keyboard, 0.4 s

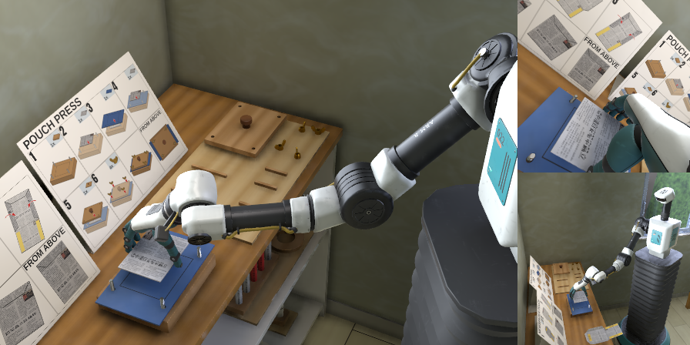R -235 1115 1099, -2 100 1, -91 -3 41, 96, tips 15 -13 122, 21 100 125, 4 101 126, -12 99 121, -28 96 107. Base. Camera 2001, -1 63 77, 100 1 0

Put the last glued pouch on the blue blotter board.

> f4 w1 x12
